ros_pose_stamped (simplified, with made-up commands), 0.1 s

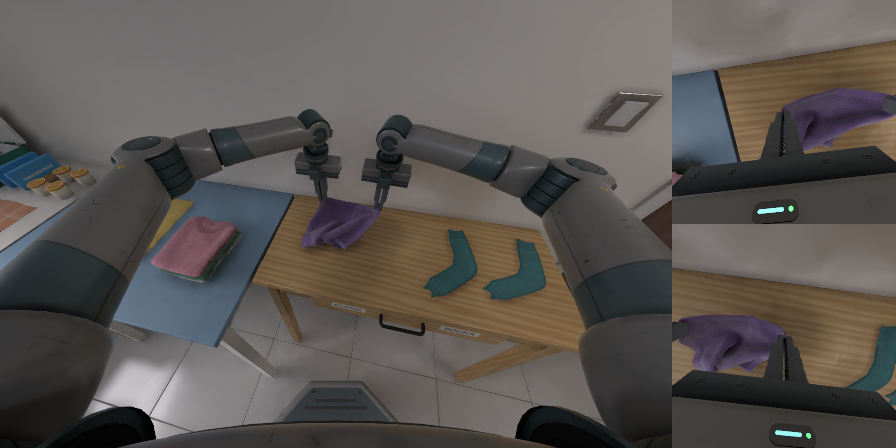R 675 -142 905, 13 -1 -99, -24 -97 -2, 4. L 716 44 901, 12 -5 -99, -22 -98 2, 3. Base. Head 0 48. Camera 136 0 1415, 67 0 -75, 0 -100 0
right_pose: {position: {x: 0.6752, y: -0.1420, z: 0.9046}, orientation: {x: -0.991, y: 0.120, z: -0.063, w: 0.002}}
right_gripper: {position: 0.0042}
left_pose: {position: {x: 0.7164, y: 0.0441, z: 0.9011}, orientation: {x: 0.992, y: -0.109, z: 0.061, w: 0.017}}
left_gripper: {position: 0.0034}
base: {forward: 0.0000, left: 0.0000, turn_left: 0.000}
head: {pan: -0.002, tilt: 0.837}

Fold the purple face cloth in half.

right_pose: {position: {x: 0.6815, y: -0.1670, z: 0.9619}, orientation: {x: -0.988, y: 0.114, z: -0.108, w: -0.009}}
right_gripper: {position: 0.0055}
left_pose: {position: {x: 0.7261, y: 0.0378, z: 0.9597}, orientation: {x: 0.988, y: -0.109, z: 0.109, w: 0.016}}
left_gripper: {position: 0.0002}
base: {forward: -0.0001, left: -0.0002, turn_left: 0.000}
head: {pan: -0.003, tilt: 0.838}
